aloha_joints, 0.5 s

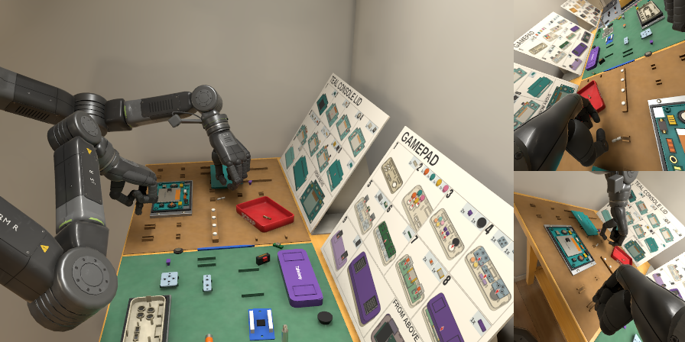R joints 40 15 -64 125 13 -105 59, 356 11 65, 0 0 -100, 98 22 0, 0, tips 21 44 80, 17 47 124, 6 43 74, -10 40 66, -22 38 60. L joints 57 17 -42 59 72 -76 -53, 582 94 39, 1 0 -100, -25 97 0, 4, tips 18 -33 106, 18 -61 108, 7 -43 74, -10 -40 66, -21 -39 59. Torso joints 332. Base. Camera 279 -889 538, 33 85 -41, 93 -36 -1
[1.000, 0.298, -0.728, 1.035, 1.258, -1.330, -0.920, 0.04, 0.018, -0.033, 0.106, 0.018, -0.061, 0.108, 0.007, -0.043, 0.074, -0.010, -0.040, 0.066, -0.021, -0.039, 0.059, 0.701, 0.268, -1.112, 2.183, 0.228, -1.836, 1.032, 0.00, 0.021, 0.044, 0.080, 0.017, 0.047, 0.124, 0.006, 0.043, 0.074, -0.010, 0.040, 0.066, -0.022, 0.038, 0.060, 0.332, 0.000, 0.000, 0.000]

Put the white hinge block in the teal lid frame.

[0.982, 0.313, -0.721, 0.997, 1.301, -1.356, -1.050, 0.05, 0.018, -0.033, 0.107, 0.018, -0.062, 0.108, 0.007, -0.044, 0.074, -0.010, -0.040, 0.066, -0.021, -0.039, 0.059, 0.702, 0.267, -1.112, 2.183, 0.228, -1.836, 1.032, 0.00, 0.022, 0.045, 0.080, 0.018, 0.047, 0.124, 0.007, 0.043, 0.074, -0.010, 0.040, 0.066, -0.022, 0.038, 0.060, 0.332, 0.000, 0.000, 0.000]
